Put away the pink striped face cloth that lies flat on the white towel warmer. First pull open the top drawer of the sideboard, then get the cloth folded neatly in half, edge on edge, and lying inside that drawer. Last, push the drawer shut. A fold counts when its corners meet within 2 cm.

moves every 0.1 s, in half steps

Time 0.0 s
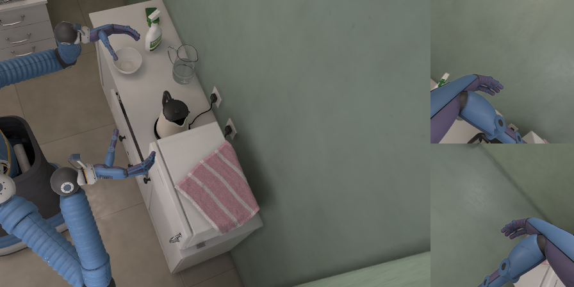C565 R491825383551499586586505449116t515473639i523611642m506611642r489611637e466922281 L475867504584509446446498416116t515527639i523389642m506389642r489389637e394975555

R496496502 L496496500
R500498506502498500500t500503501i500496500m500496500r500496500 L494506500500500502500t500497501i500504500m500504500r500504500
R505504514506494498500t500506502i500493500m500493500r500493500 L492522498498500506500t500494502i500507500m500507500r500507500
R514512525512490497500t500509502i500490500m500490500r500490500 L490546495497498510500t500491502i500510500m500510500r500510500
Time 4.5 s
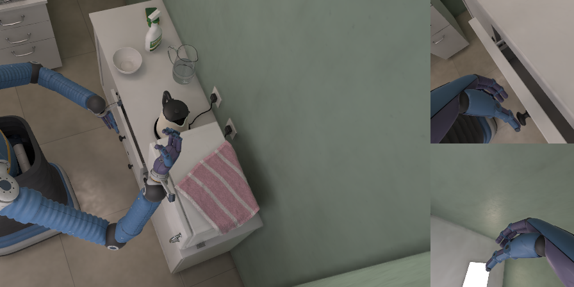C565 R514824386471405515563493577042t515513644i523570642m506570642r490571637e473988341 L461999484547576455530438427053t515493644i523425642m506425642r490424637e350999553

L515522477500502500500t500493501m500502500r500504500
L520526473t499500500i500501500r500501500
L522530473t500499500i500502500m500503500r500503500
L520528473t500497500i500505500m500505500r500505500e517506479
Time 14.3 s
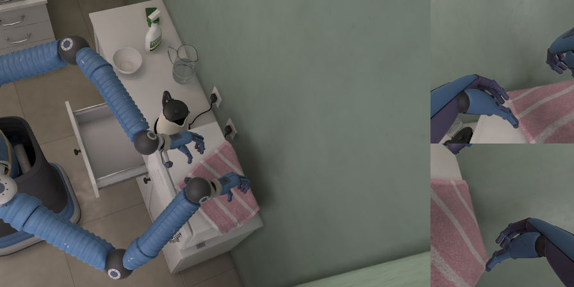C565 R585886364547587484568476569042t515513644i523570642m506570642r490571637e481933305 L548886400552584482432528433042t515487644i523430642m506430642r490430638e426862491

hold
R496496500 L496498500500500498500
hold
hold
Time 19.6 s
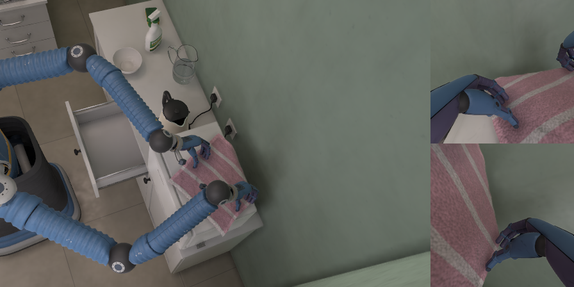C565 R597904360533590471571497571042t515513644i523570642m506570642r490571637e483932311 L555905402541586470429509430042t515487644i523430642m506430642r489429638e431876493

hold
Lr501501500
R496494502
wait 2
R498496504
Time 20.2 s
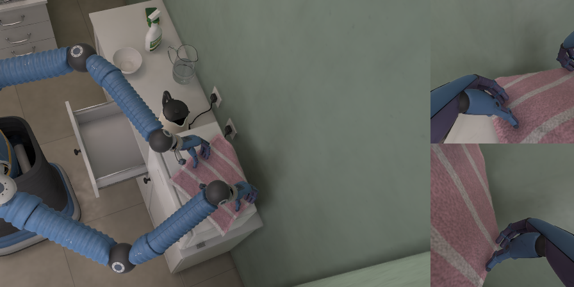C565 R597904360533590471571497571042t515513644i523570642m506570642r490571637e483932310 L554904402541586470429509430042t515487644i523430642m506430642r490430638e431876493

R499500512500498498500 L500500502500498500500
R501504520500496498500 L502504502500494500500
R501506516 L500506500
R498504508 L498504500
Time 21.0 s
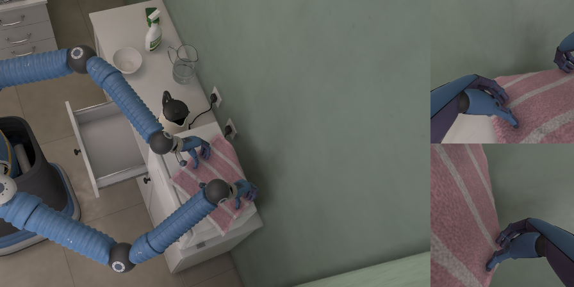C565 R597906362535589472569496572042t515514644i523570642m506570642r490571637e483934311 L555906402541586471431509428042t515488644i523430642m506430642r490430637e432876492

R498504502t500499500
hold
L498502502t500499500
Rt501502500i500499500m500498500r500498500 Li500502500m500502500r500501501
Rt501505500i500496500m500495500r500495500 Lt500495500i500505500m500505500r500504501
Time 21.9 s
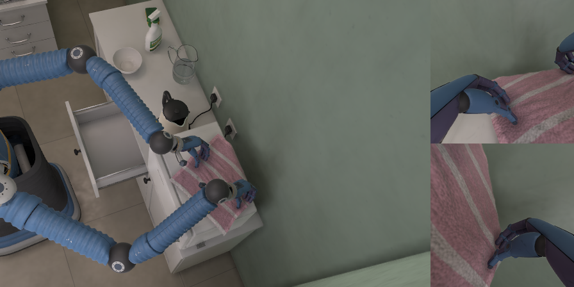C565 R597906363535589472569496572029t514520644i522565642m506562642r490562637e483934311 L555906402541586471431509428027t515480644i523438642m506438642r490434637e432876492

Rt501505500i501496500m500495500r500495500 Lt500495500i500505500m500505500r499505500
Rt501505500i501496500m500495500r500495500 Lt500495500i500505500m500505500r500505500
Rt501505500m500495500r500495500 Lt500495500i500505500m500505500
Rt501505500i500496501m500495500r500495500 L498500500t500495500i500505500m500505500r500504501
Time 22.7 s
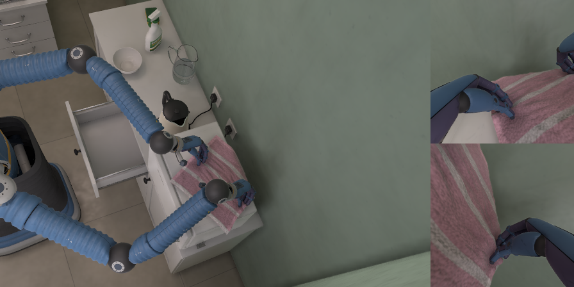C565 R597906363535589472569496572010t514528644i523555642m506551643r490549638e483935311 L555905402541586471431509428003t515470644i523452643m506451643r490444637e432876492

Rm500494500r500495500 L496500500t500497499i500506499m500506499r500504500
Rt501500500i500496500m500493499r500495500 Lt500497499i500506499m500506499r500504501
Ri500496500m500497498r500495500 Lt500496499m500506499r500504501
Rm500498498 L498502502t500499500i499500500m500502499r500504501
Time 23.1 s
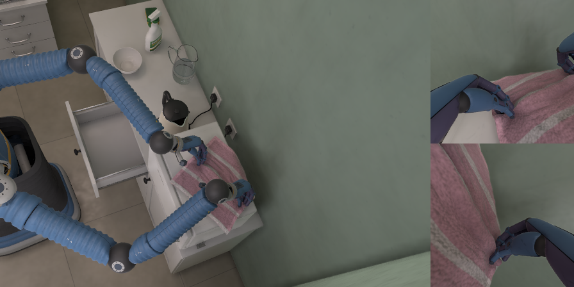C565 R597906363535589472569496572008t515527644i522550642m506549643r490543638e483934311 L555905402541586471431509428000t515469644i523458642m506454644r490449637e432876492

R498500500i501496500 L498502502t501485499i498506497m499506497r499506500
Lt502471496i496512493m499509494r500503499
R498502500i500496501 Lt503462493i495516491m499512493r500503499
Ri500501501r500501500 L496500500r500503499
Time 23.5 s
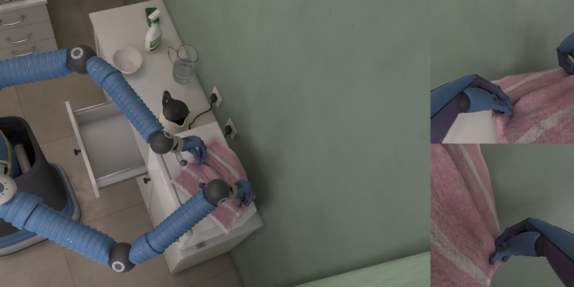C565 R597906363535589472569496572007t515526644i523547642m506549643r490542638e483934311 L555905402541586471431509428000t514466644i523460641m506453643r490453636e432876492

Rt501514499i498495497m500494497 Lr500501500
Rt502528497i497489493m499491495 Lm500514493r500501500
Rt503537495i496484492m499489494 L498500502r500501500
R498500500t503536494m499490495r500499500
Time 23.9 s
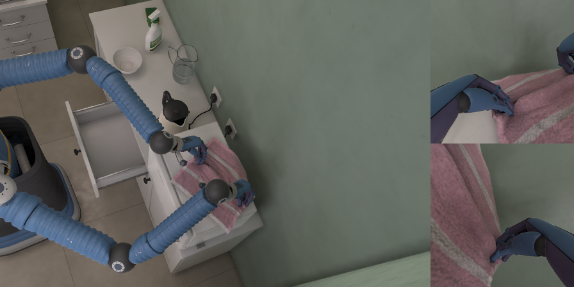C565 R597906363535589472569496572003t514529644i522548641m505548642r490543638e483934311 L555905402541586471431509428000t515465644i523459641m507453643r490454636e432876492

Ri497483492 Lt503465493
hold
Rm500489495
Rt503535494
hold
R496496500i496482492 L496494500e508522492
R496484500e500494508 L496484500e513536491
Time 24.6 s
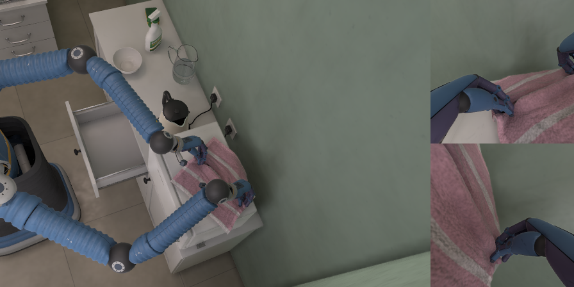C565 R597906363535589472569496572002t515530644i523547642m505548642r490542638e483934311 L555905402541586471431509428000t515465644i523459641m508452643r490455635e432877492

R496468500t503536494m500488495e501484512 L496468502500500498500r500501500e515536489
R494454502t503537494m500487495e501472516 L494456502e515532483
R494442500e501460516 L494444502r500501500e513520477
R494440500m500487494e499458514 L494444500r500501500e508510471
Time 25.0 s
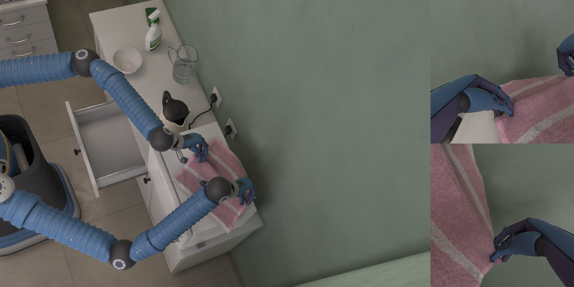C565 R597898362535590472569496572001t515530644i527545642m506548643r490542638e483928313 L555897402542586471431509428000t515465644i523459641m508452643r490456636e434882491

R496452500500500500500t503537493e499462510 L496454500e506504472
R498460502e499466510 L498460500r500501500e506502474
R498458502e499464510 L498458502r500501500e504496474
R498456502e498464508 L498460502e503490476
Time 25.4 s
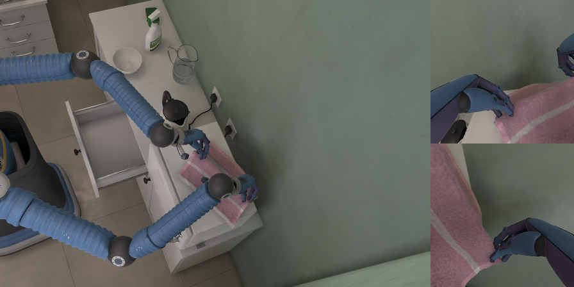C565 R597888362535590472569496572001t515530644i527545642m506548643r490542638e483919315 L555887402542586471431509428000t515465644i523459641m508452643r490457636e435881489

R496462502e498468506 L496464502r500501500e503490478
R496466502e498472506 L496466502r500501500e503494476
R496464502e498472506 L496464500e503492476
R496464500e498472508 L496466500r500501500e502492474
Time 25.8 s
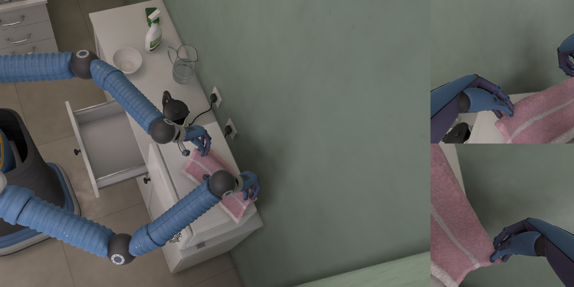C565 R597881362535590472569496572001t515530644i527545642m506548643r490542638e483912316 L555880402542586471431509428000t515465644i523459641m508452643r490458636e435878487

R498460500e498466508 L496460500e502488472
R498456502e498462508 L496458502r500501500e502486472
R496458502e498464506 L496460502r500501500e502488472
R496462502e498466506 L496462502e502490472
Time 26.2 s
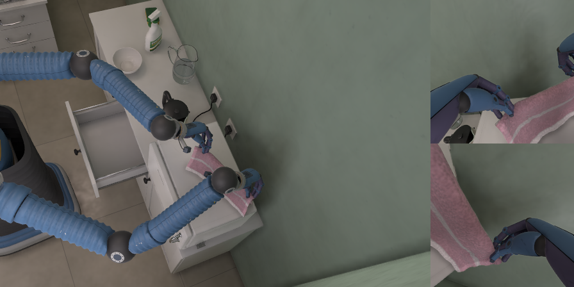C565 R597873362535590472569496572001t515530644i527545642m506548643r490542638e482904317 L555872402542586471431509428000t515465644i523459641m508452643r490459636e435875485

R496458502e498462508 L496458502r500501500e502488468
R498454502e501460510 L498454500r500501500e502490464
R496456500e500462508 L496458500e502496462
R496468500e498470506 L496470500r500501500e502502464
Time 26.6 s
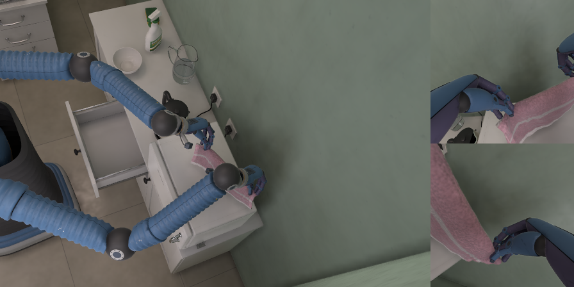C565 R597865362534590472569496572001t515530644i527545642m506548643r490542638e482896318 L555864402542586471431509428000t515465644i523459641m508452643r490460636e435873481

R496480502 L496482502r500501500e502514464
Le502520466
Lr500502499
hold
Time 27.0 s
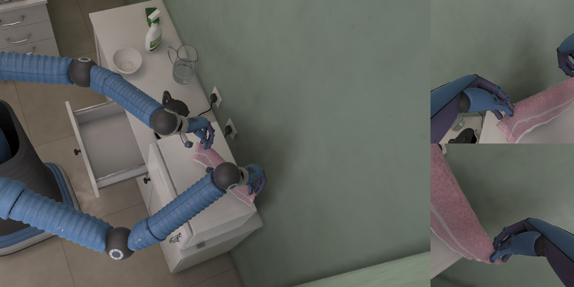C565 R597864363534590472569496572001t515530644i527545642m506548643r490542638e482894318 L555863402541586471431509428000t515465644i523459641m508452643r490461636e435877477

hold
hold
hold
R496492500
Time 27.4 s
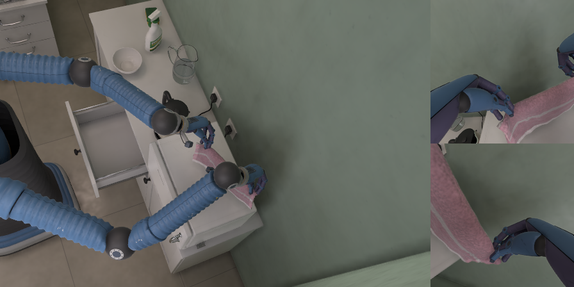C565 R597863363535590472569496572001t515530644i527545642m506548643r490542638e482894318 L555862402542586471431509428000t515465644i523459641m508452643r490462635e435876477

hold
hold
hold
hold
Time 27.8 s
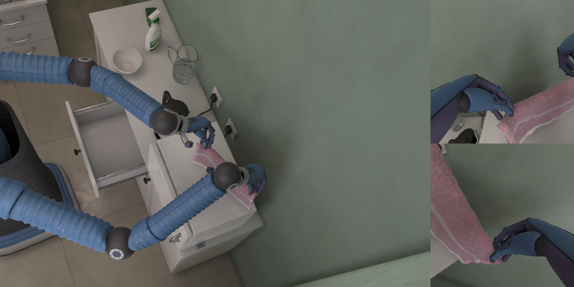C565 R597863363535590472569496572001t515530644i527545642m506548643r490542638e482894318 L555862402542586471431509428000t515465644i523459641m508452643r490462635e435876477

hold
hold
hold
hold
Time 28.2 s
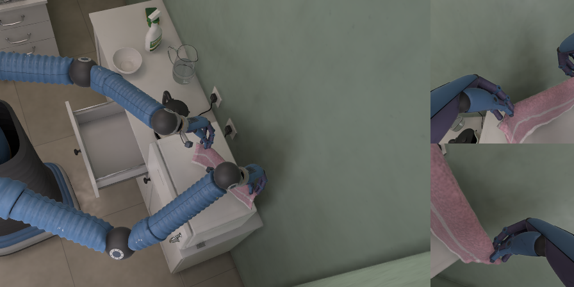C565 R597863363535590472569496572001t515530644i527545642m506548643r490542638e482894318 L555862402542586471431509428000t515465644i523459641m508452643r490462635e435876477

hold
hold
hold
hold
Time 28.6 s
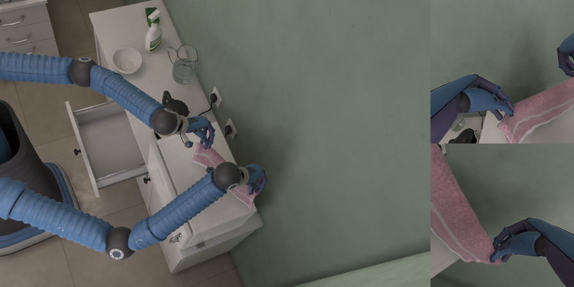C565 R597863363535590472569496572001t515530644i527545642m506548643r490542638e482894318 L555862402542586471431509428000t515465644i523459641m508452643r490462635e435876477

hold
hold
hold
hold
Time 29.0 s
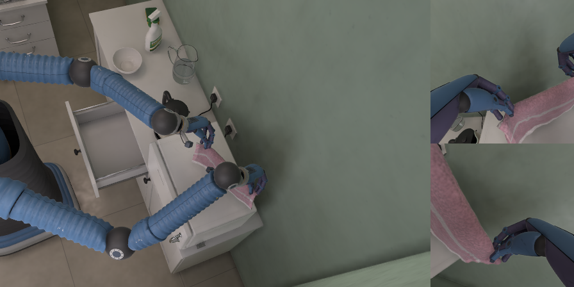C565 R597863363535590472569496572001t515530644i527545642m506548643r490542638e482894318 L555862402542586471431509428000t515465644i523459641m508452643r490462635e435876477

R480496503 L482496505500502500500e500494506
R458498504502502498500 L465496510502504498500e498490536
R432498506504506496500 L441498520504506496500e494488568
R410500509506510496500 L423500523506508494500e489478589
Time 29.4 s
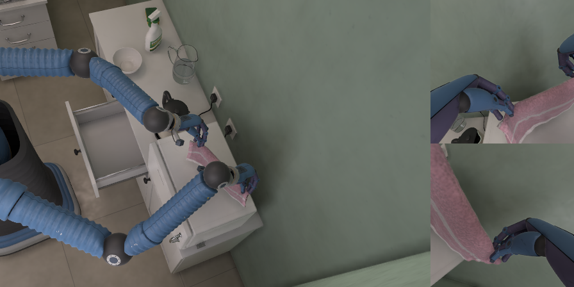C565 R590864363535589473571494570001t515530644i527545642m506548643r490542638e479898313 L549863404543586471430512430000t515465644i523459641m508452643r490462635e434875487

R395498512508510494500 L409500525506510494500e482462603
R386502511508512494500 L403502528508512494500e473442612
R384504511508512494500m499487493 L401504528508514494500e466426608
R384504511508512494500 L399504528508512494500e469454588
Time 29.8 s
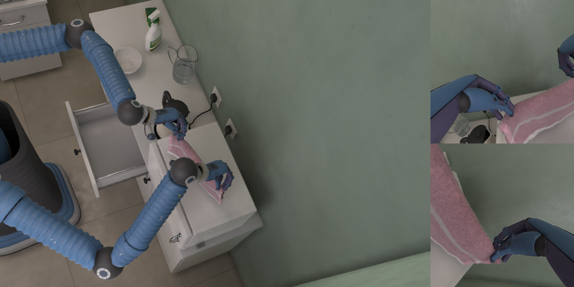C565 R568865366538589474576486564001t515530644i527545642m506548643r490542638e472907302 L530864410546585473425520436000t515465644i523459641m508452643r490462635e429864512

R384500511508512494500e461532454 L399502526506512494500e470492572
R382506511506512494500e466534462 L401508524506512496500e476516564
R383508513506512494500 L403508528506512494500e474518562
R383504515506512492500 L403502528506514494500e472516562
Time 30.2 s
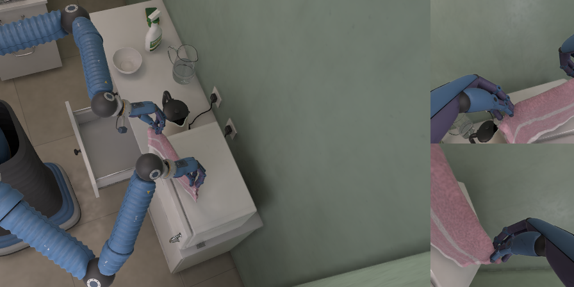C565 R541867369543587476580477556001t515530644i527545642m507548643r490542638e465912293 L508866416549583473422528445000t515465644i523459641m508452643r490462635e422863528

R383504517506512492500 L401504528506514492500e470512560
R383506517506512494500 L402506530506512492500
R385518523506512496500e481518479 L404520536506512494500
R392526530504512496500e480486461 L410526541506510496500
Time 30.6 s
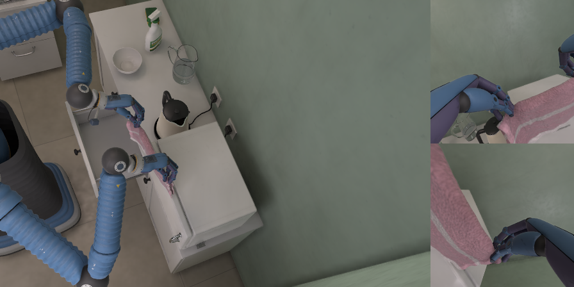C565 R518870373546586475582470548001t514531644i527545642m507548643r490542638e460915288 L488870423551581471419535453000t515465644i523459641m508452643r490462635e415866542

R400536540502510496500e481460453 L419536547504510496500
R409546546502508498500e488470469 L425546553502510496500
R421558553502508500500e499484490 L435560560502508500500
R435566560t503537493e509506513 L446566565502504502500
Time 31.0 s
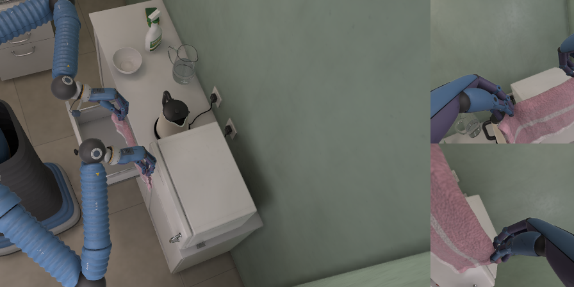C565 R502880381546585474584467543001t514531644i527544642m507548643r490542638e458909283 L475879433552580470417538458000t515465644i523459641m508452643r490462635e404874557

R448572561500504504500 L456574567504502504500
R458576565 L464578564504500506500e441546556
R462576566500502504500i491484492m499486493 L468578564504500508500e439540552
R464578566500502506500 L468578566506500508500e435540552
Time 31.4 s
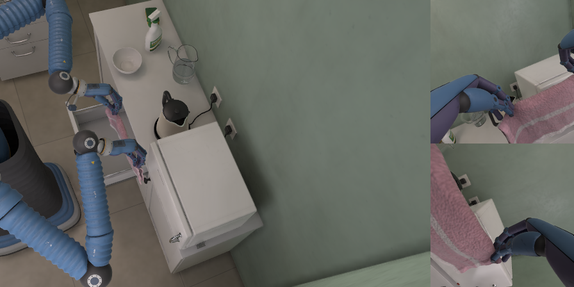C565 R493896394544586473586469541001t513531644i525546642m507548643r490542638e462918293 L468896446549583472416536459000t515465644i523459641m508452643r490462635e391883570

R464578566498502506500e513546555 L468578566506500508500e431542550
R464578566498502504500i498480490m498486494e516512537 L468580566504500508500e429540548
R464576564500502504500e524476525 L470576568504500508500e425536547
R464578564500502504500e531462524 L470580568506500508500e425536545
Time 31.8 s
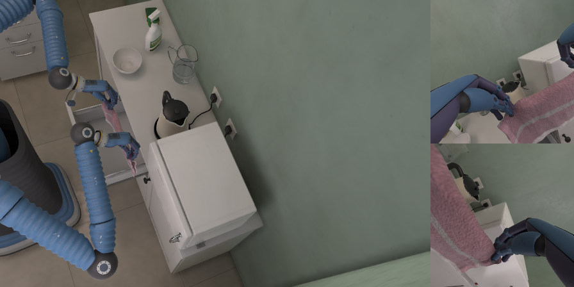C565 R485916410540587472588472540000t513532644i525545642m507549644r490542638e466921303 L461915462544587476414532461000t515465644i523459641m508452643r490462635e375891580

R466578564500502504500t505537493i494482490e536456534 L470578566506500506500e424534541
R468576566500502506500m498484492e539454544 L470578566504500506500e422530539
R466578566e539458554 L470578566504500508500e420528537
R466578566500500506500e540464564 L470580568506500508500e420526531
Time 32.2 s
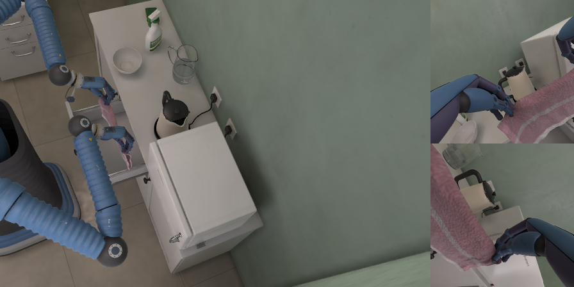C565 R478933424538588471589474539000t511532644i522545643m507549644r490542638e475912312 L455933476539590479412530462000t515465644i523459641m508452643r490462635e359898588

R466578564500502506500i496481490e536472572 L468580566506500506500e420524529
R466578562500502506500e531484576 L468580566504498506500e421520525
R465580558500502506500e518506573 L467582558504498508500e431520520
R465586550500502508500m498484492e506532562 L469586550505500510500e441524514
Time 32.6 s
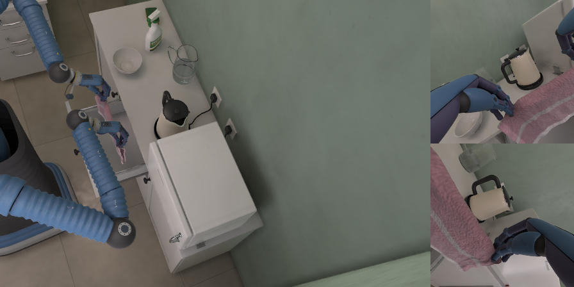C565 R471951436534589470590478537000t512532644i525544642m507549644r490542638e481909328 L448951490535592482411527463000t515465644i523459641m508452643r490462635e343902593

R466588534501500510500t505537493e495548544 L470588534505500512500e454526507
R467590520499500510500e488552527 L469590522505500512500e470528500
R468590506499500512500e483552513 L470588506503498514500e488530495
R470588498497500514500e482548501 L470588496503498516500e497532490
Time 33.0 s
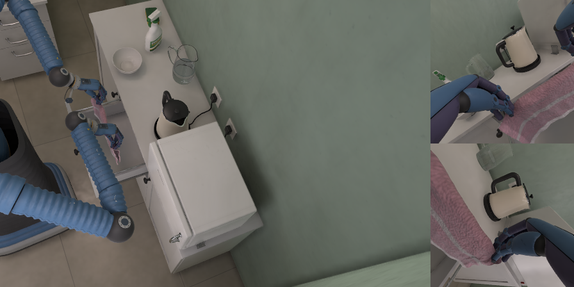C565 R464970441527591469592486537000t512532644i525544642m507549644r490542638e479919335 L442971494526595484409519463000t515465644i523459641m508452643r490462635e335908594

R469588490497500514500e480546493 L471588488503498516500e507536488
R469586486497500514500e479542489 L471586486503500516500e509536485
R469588484497500514500e479542487 L469588484501500516500e509538485
R471588486497500514500e477540489 L469588486501498516500e507538488
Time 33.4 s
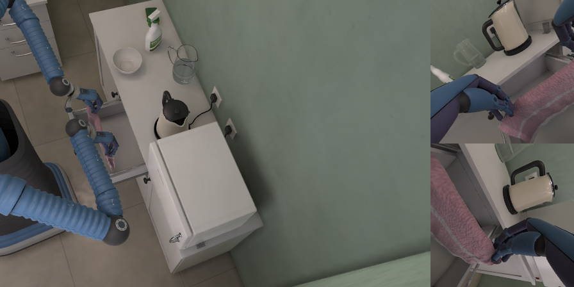C565 R457990438517592466593496537000t512532644i525544642m507549644r490542638e475929334 L435990491515598486408509463000t515465644i523459641m508452643r490462635e336915591

R471588486497500512500e477540491 L469588486499498514500e505536486
R471588486497500512500e478536493 L471586488497500512500e499534486
R475586489497498512500e480534495 L477586491497500512500e499534486
R488580493497500510500e482530499 L488580495497500510500e503532486
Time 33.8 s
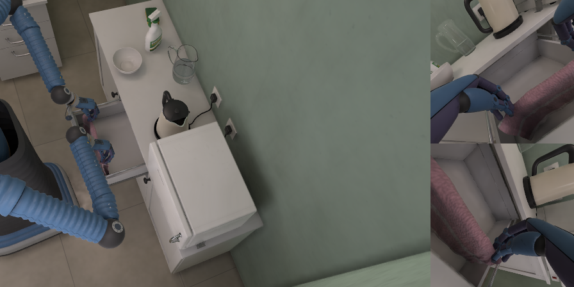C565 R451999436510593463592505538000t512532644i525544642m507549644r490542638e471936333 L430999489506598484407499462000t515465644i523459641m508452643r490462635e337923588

R508570502496500508500e488522503 L508570504496500506500e509526485
R529558510e494514506 L527556510e517520487
R543548515e497508510 L541548516500500502500
R547546517e499506512 L545544517
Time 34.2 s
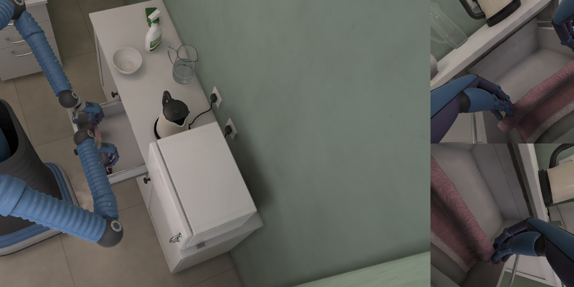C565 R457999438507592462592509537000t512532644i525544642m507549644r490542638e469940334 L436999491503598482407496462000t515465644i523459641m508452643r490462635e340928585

R549542519e499506514 L547542519
R547544519e499508516 L547544519
R549542519e499508518 L547544519
R549542519e491520515 L547544519
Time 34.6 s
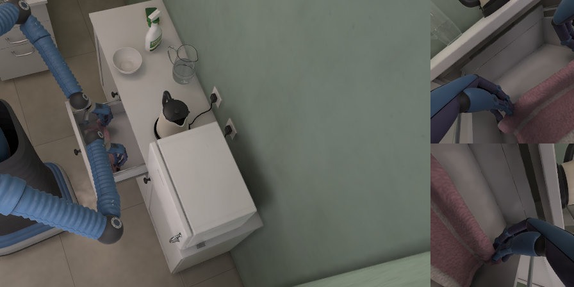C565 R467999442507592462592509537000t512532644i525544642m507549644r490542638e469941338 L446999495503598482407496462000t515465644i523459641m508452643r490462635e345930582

R549542519e487524515 L547542519
R547542519e491518519 L545540519502500498500
R545532517502500498500e497510520 L541532520502500496500
R539526516504500496500e499508518 L537528516502500496500
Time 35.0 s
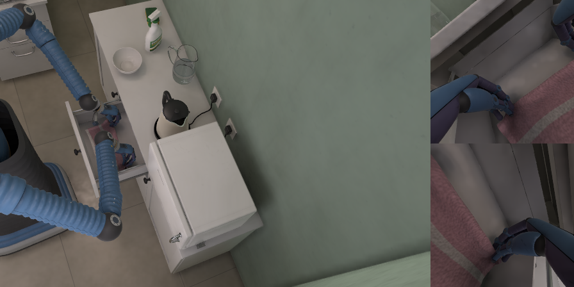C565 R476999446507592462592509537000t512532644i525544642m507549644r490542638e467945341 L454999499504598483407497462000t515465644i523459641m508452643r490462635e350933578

R537518514504500494500 L535522514502500496500
R535514514504500494500 L535516514502500494500
R533512512 L531512512502500494500
R527510508502500496500 L525508511504500496500
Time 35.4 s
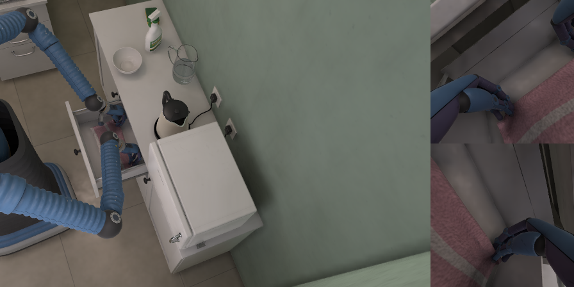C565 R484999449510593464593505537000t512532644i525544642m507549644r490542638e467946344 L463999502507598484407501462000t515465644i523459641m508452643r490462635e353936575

R514504505 L514502505
L504498502
L498498500500500498500
hold
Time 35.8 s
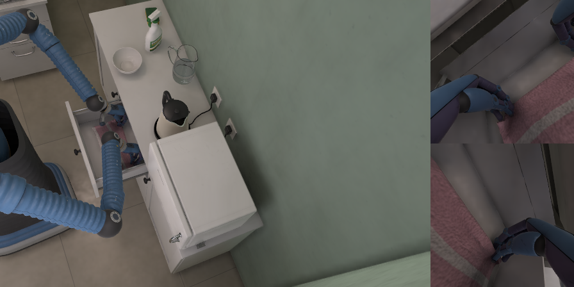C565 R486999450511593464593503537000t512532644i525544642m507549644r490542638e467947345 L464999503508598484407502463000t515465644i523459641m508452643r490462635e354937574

hold
L500496500
hold
R502498496 L502496498
L502498498
R500498496
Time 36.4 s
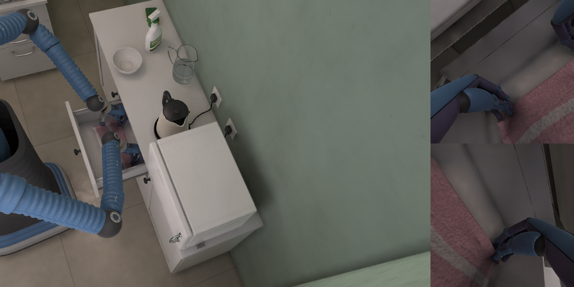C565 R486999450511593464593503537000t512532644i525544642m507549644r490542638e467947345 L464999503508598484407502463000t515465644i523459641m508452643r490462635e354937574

hold
hold
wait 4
R498492498i493483491 L500494498i494514492
R496488496t504526497i495491494m499491495r500504500 L500492496t502476496i497507495m498508495r500494501
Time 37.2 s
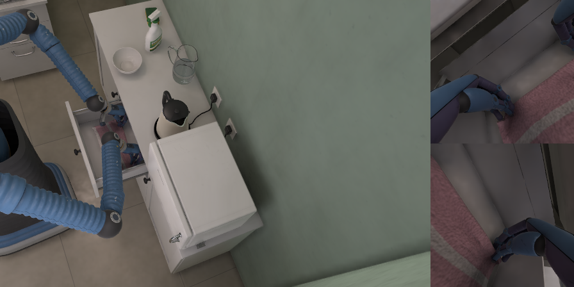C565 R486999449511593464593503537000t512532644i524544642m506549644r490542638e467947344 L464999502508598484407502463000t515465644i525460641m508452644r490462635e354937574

R498488498t503506501i498504498m499502497r500513500 L502492496t500497500i498491500m498497497r500486502
R502492500t503493501i500514500m500510498r500511499 L502494500t500511500i499483501m499490498r500481502
R504492500t504489500i499513499m500510498r500513500 L504492502t499514500i500486501m499490499r500488501
R502492500t503488500i499511500m500508499r500508500 L504492502t499514500i500488501m500491500r500491501e510492499
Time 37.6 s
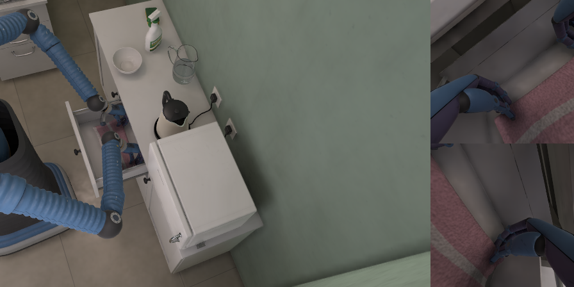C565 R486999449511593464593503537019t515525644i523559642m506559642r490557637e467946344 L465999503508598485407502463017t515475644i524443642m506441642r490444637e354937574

R502490500t500495500i500504500m500503500 L504490500t500505500i499495500m500497500
R500488500t499499500i500500501 L502486500t500501500
R500480500m500499501e508490502 L498478498m500501500
R496470498i500499500e510486499 L496470498
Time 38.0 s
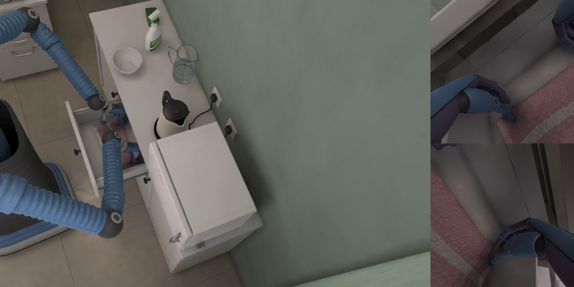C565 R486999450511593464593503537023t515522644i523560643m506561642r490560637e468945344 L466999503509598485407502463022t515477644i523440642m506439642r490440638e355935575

R492456496502500500500m500499500e509484489 L490458495
R481448491506500500500e507484478 L481448491
R463446482510500499500 L463446484504500500500
R446448473516500501500 L445450477508500500500e483486515
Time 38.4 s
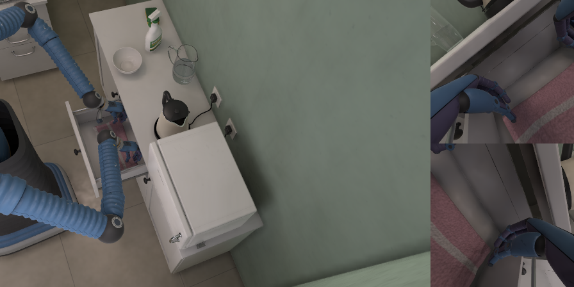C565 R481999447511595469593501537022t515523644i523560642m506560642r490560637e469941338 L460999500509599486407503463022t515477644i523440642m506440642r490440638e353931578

R436448470520498501500 L434450470510500499500e481488513
R434450468520498499500 L432450470510500501500e483490511
R436454470518500499500 L438454472508500502500e485494509
R444462473516500501500 L447462477508500500500e488496507
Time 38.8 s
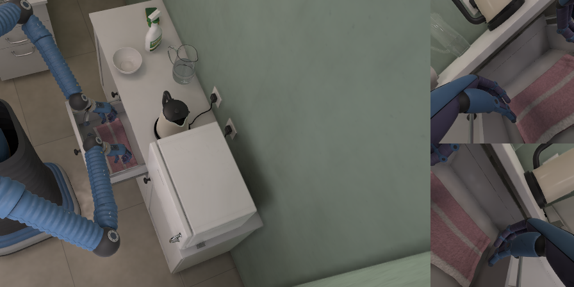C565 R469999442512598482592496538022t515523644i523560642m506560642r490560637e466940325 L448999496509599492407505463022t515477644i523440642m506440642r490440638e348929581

R459470480512500501500 L459470482506500500500
R473478488508500500500 L473478488504500502500
R486490495 L486490493
hold
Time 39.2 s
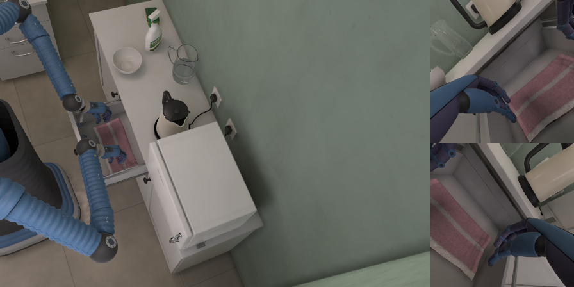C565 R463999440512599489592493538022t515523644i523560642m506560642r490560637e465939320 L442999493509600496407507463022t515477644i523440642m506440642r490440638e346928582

hold
hold
R498496498
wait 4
R500480500504500498500 L492484498502502496500
